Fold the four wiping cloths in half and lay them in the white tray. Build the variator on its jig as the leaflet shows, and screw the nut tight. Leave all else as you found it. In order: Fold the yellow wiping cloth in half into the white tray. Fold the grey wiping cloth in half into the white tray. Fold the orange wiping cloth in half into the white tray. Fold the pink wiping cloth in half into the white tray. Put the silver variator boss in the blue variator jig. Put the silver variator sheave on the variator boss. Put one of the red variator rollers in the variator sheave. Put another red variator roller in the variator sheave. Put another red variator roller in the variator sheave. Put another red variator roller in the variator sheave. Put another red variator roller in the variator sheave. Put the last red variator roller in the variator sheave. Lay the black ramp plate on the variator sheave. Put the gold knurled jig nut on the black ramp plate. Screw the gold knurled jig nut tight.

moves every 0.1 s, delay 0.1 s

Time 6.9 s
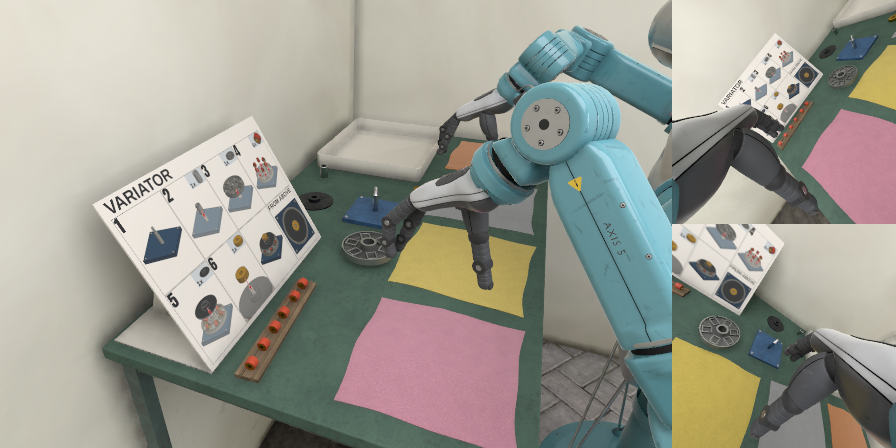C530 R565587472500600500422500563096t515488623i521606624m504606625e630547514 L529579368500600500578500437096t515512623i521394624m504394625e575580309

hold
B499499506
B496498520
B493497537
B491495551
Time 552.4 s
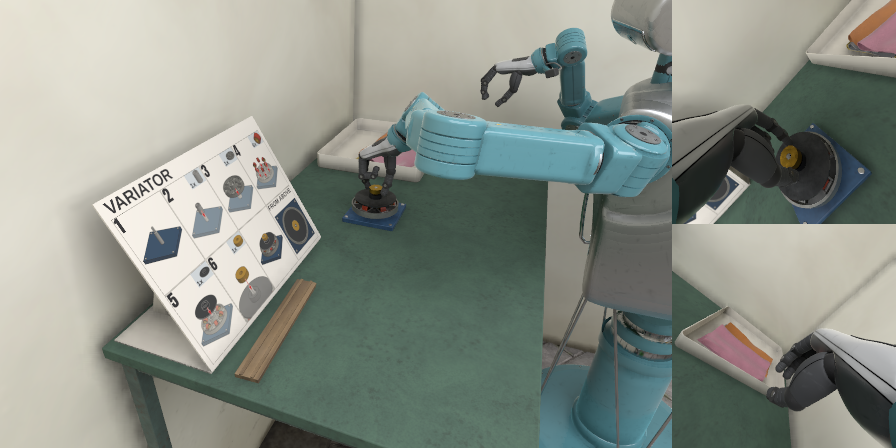C530 R607588576471594519422465552024t515527624i521566625m504566625e678606584 L522620504499600500587500451021t511478625i520430626m507455569e541561419

Lt503491498i498509498
Lt501488498i501512498
Lt498490498i501511498
Lt497490498i502510498
Lt496490498i504510498
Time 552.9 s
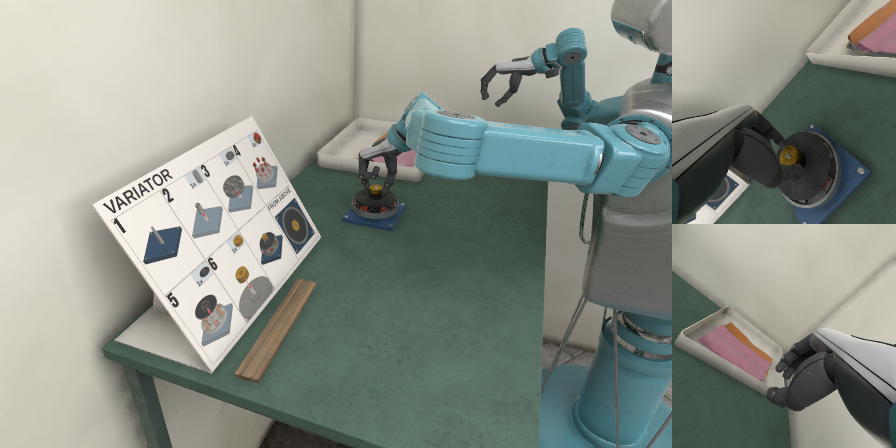C530 R607588576471594519422465552024t515527624i521566625m504566625e678606584 L522620504499600500587500451016t516475624i515433625m507455569e541561419

Lt495489498i505510498
Lt494488498i506511497
Lt494487498i506512497
Lt495485499i505513498
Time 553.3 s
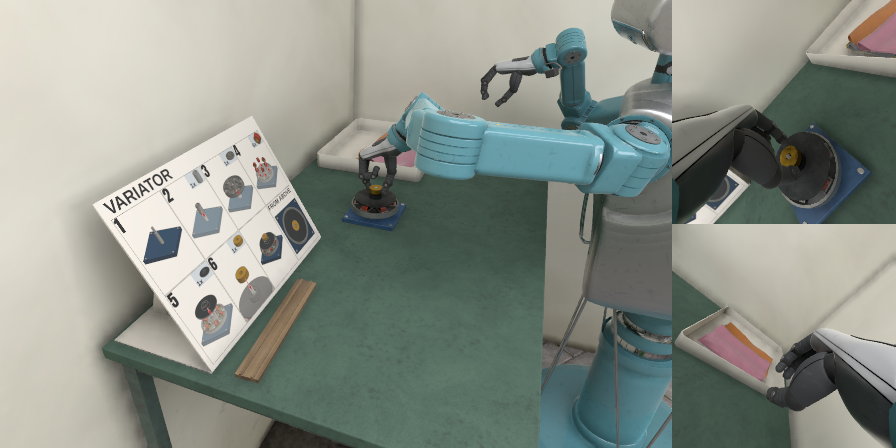C530 R607588576471594519422465552024t515527624i521566625m504566625e678606584 L522620504499600500587501451015t511475624i520434625m507455569e541561419

Lt496485499i503513498
Lt499485499i501513498
Lt496496500i504502500
Lt495500500i504499500
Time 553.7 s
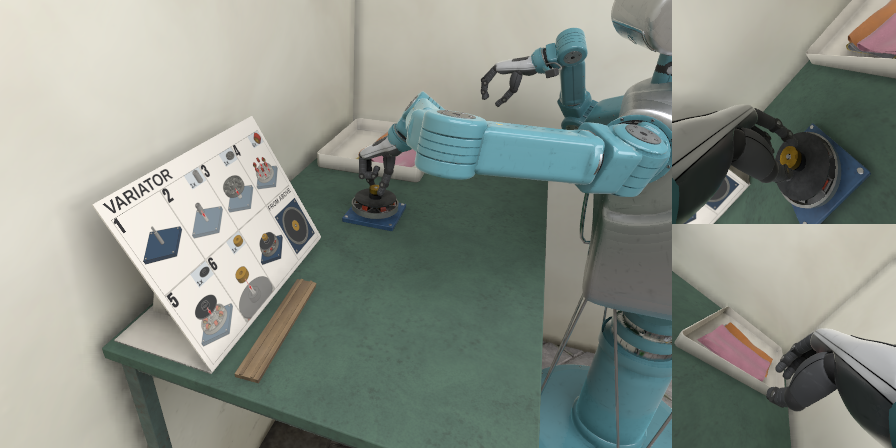C530 R607588576471594519422465552024t515527624i521566625m504566625e678606584 L522620504499600500587501451007t501470625i530440626m507455569e541561419

Lt496502500i503497500
Lt501505499i499494499
L500501500t509508499i491491499
Lt517509500i484491500
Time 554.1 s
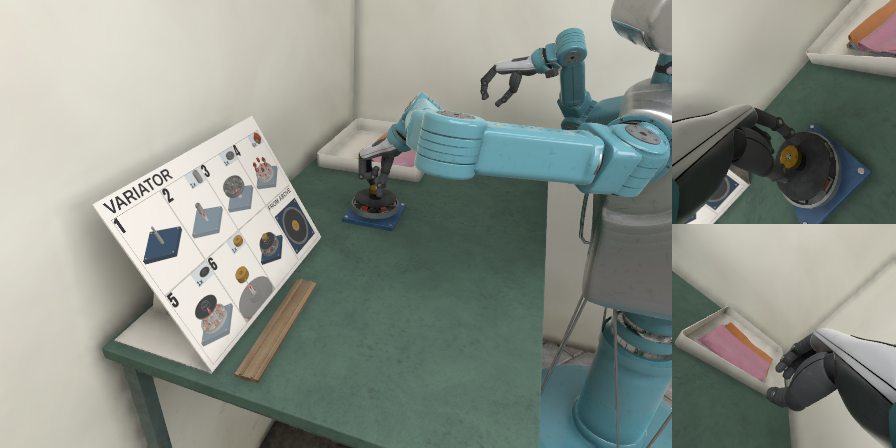C530 R607588576471594519422465552024t515527624i521566625m504566625e678606584 L522620504499600500587500451009t497471625i533438626m507455569e541561419

Lt518507499i484494500
Lt512501499i489500500
Lt505494499i496507499
Lt501489499i500512499
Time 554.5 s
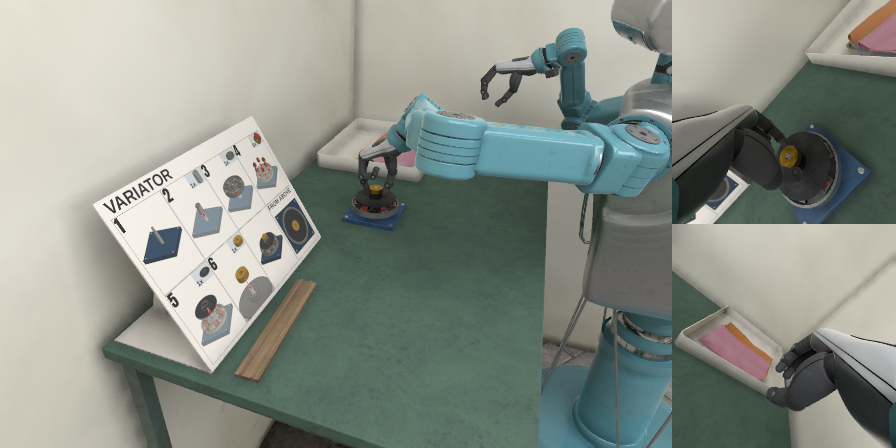C530 R607588576471594519422465552024t515527624i521566625m504566625e678606584 L522620504499600500587500451021t516478624i516429625m507455569e541561419

Lt498489498i501512498
Lt498490498i502510498
Lt497490498i503510497
Lt496490498i505510497
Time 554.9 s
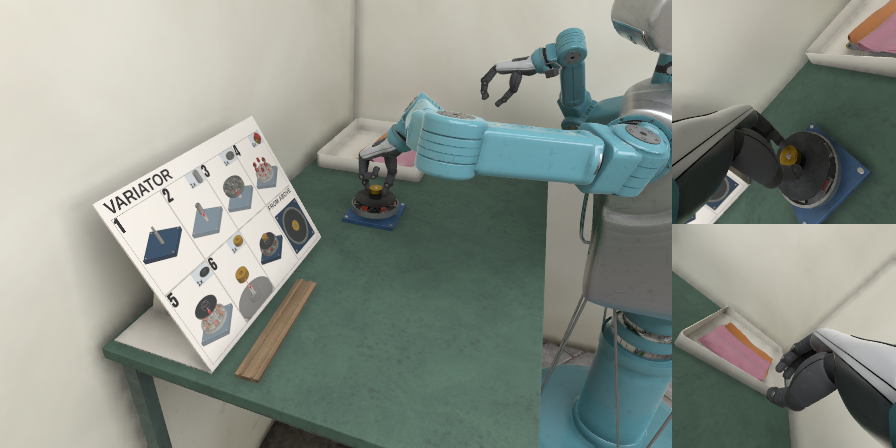C530 R607588576471594519422465552024t515527624i521566625m504566625e678606584 L522620504499600500587500451016t515475624i515433625m507455569e541561419

Lt494489498i506511497
Lt493487499i506511498
Lt494486499i505512498
Lt496485499i504513498
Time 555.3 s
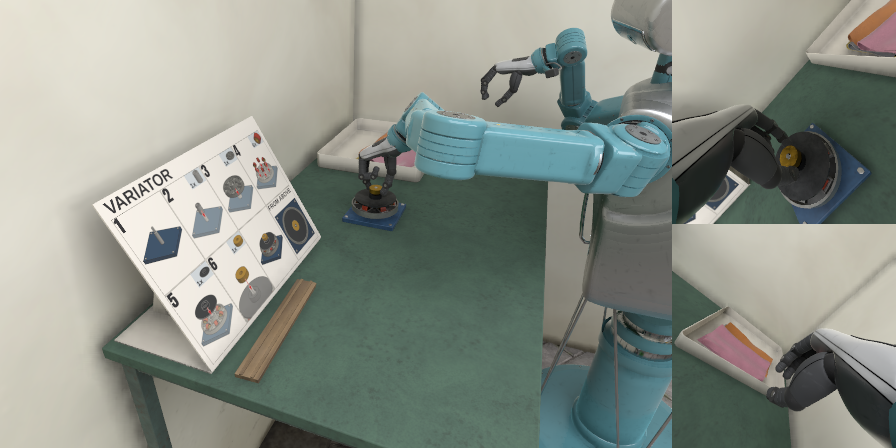C530 R607588576471594519422465552024t515527624i521566625m504566625e678606584 L522620504499600500587500451014t509475624i522435625m507455569e541561419

Lt498485498i502513497
Lt494495499i504504499
Lt493497499i504500500
Lt494500499i504498500
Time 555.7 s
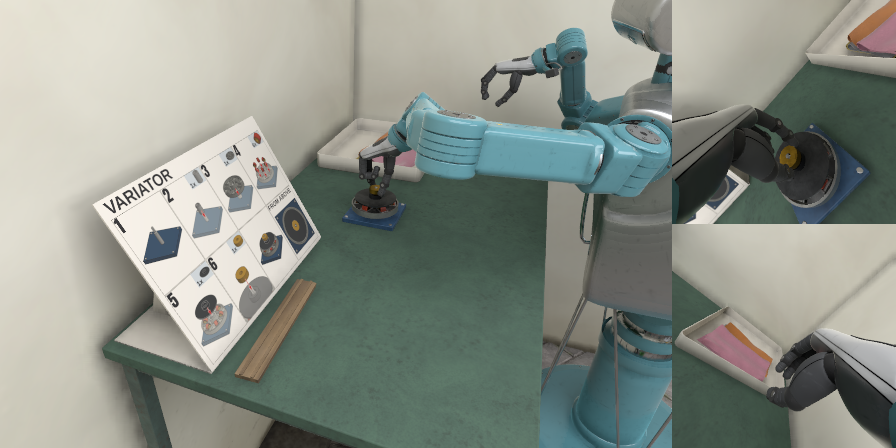C530 R607588576471594519422465552024t515527624i521566625m504566625e678606584 L522620504499600500587500452007t501470625i530440625m507455569e541561419

Lt499503500i502496500
Lt506508500i494492500
Lt514510500i486491500
Lt518508500i482493500
